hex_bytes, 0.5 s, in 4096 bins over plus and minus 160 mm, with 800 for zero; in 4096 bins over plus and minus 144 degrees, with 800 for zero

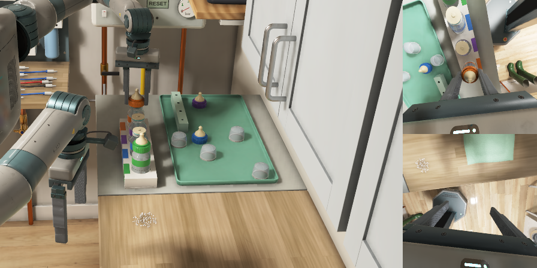R -213 869 1095, 0 100 0, -12 0 -99, 128. L -129 923 1756, 0 100 0, -100 0 -3, 48. Base. Camera 1052, 4 51 86, 100 -8 0

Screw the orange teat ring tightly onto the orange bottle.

80080080080080080000080180981B7FF800835B36800800800
